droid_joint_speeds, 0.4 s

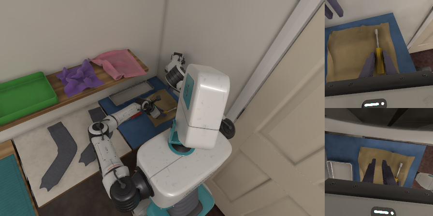R joints 115 -15 129 76 -124 -68 43, 540 -370 96, 1 0 -100, -100 -1 -1, 21. L joints 78 -2 -98 72 -82 40 -26, 437 -244 19, -2 -67 -74, -100 4 0, 28. Torso joints 293. Base. Camera -114 309 1020, 45 -44 -77, -58 -80 12

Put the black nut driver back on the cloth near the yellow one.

[0.00, 0.00, 0.00, 0.00, 0.00, 0.00, 0.00, 0.83, 0.12, 0.45, 0.10, 0.36, 0.12, 0.10, -0.08, 0.78, 0.000, 0.000, 0.000, 0.000]
